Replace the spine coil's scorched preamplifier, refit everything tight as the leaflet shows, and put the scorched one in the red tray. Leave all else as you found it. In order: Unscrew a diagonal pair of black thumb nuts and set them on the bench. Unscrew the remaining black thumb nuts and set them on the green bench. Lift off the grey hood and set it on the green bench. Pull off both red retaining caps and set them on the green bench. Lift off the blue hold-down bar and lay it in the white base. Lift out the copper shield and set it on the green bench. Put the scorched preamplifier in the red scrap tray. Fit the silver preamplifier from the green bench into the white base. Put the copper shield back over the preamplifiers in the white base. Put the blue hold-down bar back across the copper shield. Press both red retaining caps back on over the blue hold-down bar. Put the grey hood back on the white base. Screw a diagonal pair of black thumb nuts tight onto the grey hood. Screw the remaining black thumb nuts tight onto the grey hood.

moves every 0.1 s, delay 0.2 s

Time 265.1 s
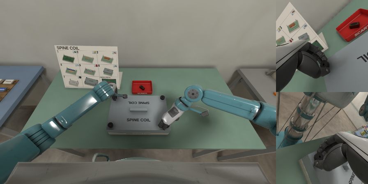C553 R541638300501600500408501461020t515528624i524563625m507562625e616571272 L468638345499600500503500400019t515471624i524437626m506435625e415593270 E500553

R500500499501548501500e505523456 L500501500499548499500
R500500499501546500500t503515496i499493498 L500501500499546499500
R500500499500545500500 L499501500500545499500
R500500499500545500500 L499501500500545499500
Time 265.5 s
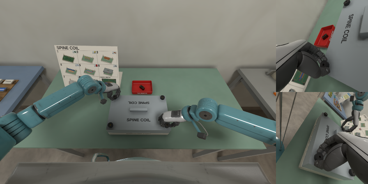C553 R541637300500600500406500535019t514528624i524563625m506562626e622575255 L468637345499600500432499427019t515471624i524438625m506435625e403581275 E500553

R500500499500549500500 L500501500499548500500
R499500499501553500500 L500500500499552500500
R499500499501554500500 L500500500500553499500
R500500499500553499500 L501501501500552500500
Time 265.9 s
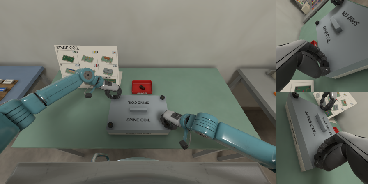C553 R541637300500600499448500585019t514528624i524563625m506562626e616587242 L467637345499600500401499484019t516470624i524437625m506436625e408575284 E500553

R499500499500541499500 L501500500499540500500
R499500499500521499500 L501500500499521501500t498485496m500507498
hold
hold
